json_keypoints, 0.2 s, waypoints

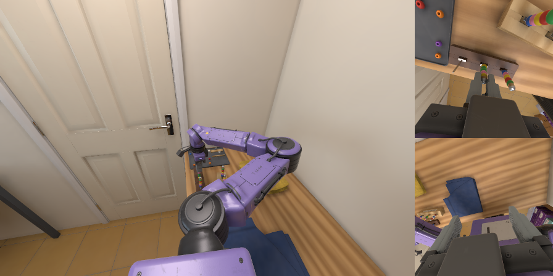R 355 46 496, 0 0 -100, 0 -100 0, 94. L 70 609 110, 0 0 -100, 17 -98 0, 13. Base. Head 84 33. Camera 59 89 635, 9 83 -55, 99 -10 0
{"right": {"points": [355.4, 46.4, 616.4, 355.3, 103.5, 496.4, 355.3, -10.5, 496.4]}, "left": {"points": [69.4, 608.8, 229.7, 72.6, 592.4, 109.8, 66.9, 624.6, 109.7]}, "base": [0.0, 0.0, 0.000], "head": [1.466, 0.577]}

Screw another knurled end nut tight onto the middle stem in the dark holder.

{"left": {"points": [69.6, 608.2, 229.5, 64.2, 595.3, 109.6, 75.3, 620.2, 109.5]}}
